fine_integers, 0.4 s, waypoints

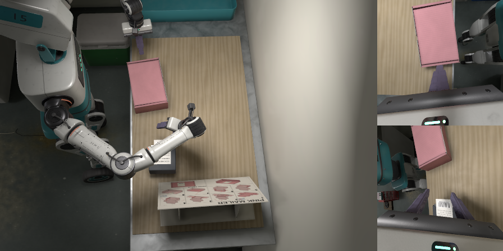R 450 -282 158, -38 35 -86, 80 -34 -49, 70. L 401 135 149, 0 -24 -97, -100 0 0, 0. Base. Camera 381 -797 1616, 11 33 -94, 98 -20 4
44999,-28165,15819,-22142,-13918,1911,6983,40123,13546,14902,20944,-20889,2625,0,0,0,0

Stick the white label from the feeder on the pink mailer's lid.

46577,-31380,13970,-20417,-16090,2334,6983,40204,13484,14898,20951,-20882,2558,0,5,4,2
